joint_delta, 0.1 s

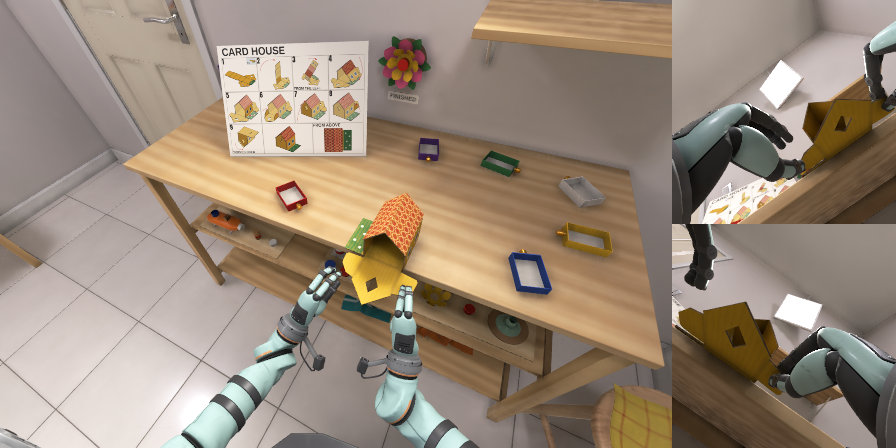R joints 23 5 -58 64 -97 -89 157, 468 15 2, 99 11 -5, 5 1 100, 0, tips 12 32 104, 14 42 105, 4 42 105. L joints 1 10 -13 80 -21 66 -5, 455 154 2, 92 -40 -5, -4 2 -100, 25, tips 13 -20 105, 18 -58 106, 3 -59 105. Torso joints 210. Base. Camera 159 27 548, 61 24 -75, 31 -95 -5

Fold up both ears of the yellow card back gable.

Rt502519492i503487494m500495497 L500501500501501496503499t500500500i500500500 B500500500
